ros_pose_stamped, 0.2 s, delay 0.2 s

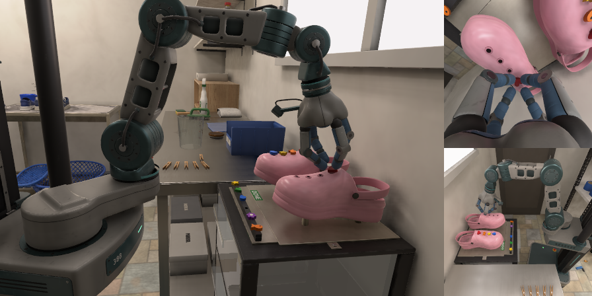R 605 181 165, 31 8 -95, 86 40 32, 22, tips 0 -20 157, 20 0 157, 0 21 157, -20 0 157. Base. Camera 425 -481 366, -10 96 -27, 99 12 3
pose: {position: {x: 0.6048, y: 0.1808, z: 0.1651}, orientation: {x: 0.536, y: 0.828, z: 0.121, w: 0.109}}
gripper: {position: 0.0219}
thumb: {thumb_x: 0.0000, thumb_y: -0.0203, thumb_z: 0.1571}
index: {index_x: 0.0200, index_y: 0.0000, index_z: 0.1575}
middle: {middle_x: 0.0000, middle_y: 0.0206, middle_z: 0.1573}
ring: {ring_x: -0.0195, ring_y: 0.0000, ring_z: 0.1573}
base: {forward: 0.0000, left: 0.0000, turn_left: 0.000}

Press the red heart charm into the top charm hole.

pose: {position: {x: 0.6066, y: 0.1811, z: 0.1610}, orientation: {x: 0.562, y: 0.811, z: 0.124, w: 0.106}}
gripper: {position: 0.0084}
thumb: {thumb_x: 0.0000, thumb_y: -0.0137, thumb_z: 0.1571}
index: {index_x: 0.0120, index_y: 0.0000, index_z: 0.1575}
middle: {middle_x: 0.0000, middle_y: 0.0129, middle_z: 0.1573}
ring: {ring_x: -0.0113, ring_y: 0.0000, ring_z: 0.1574}
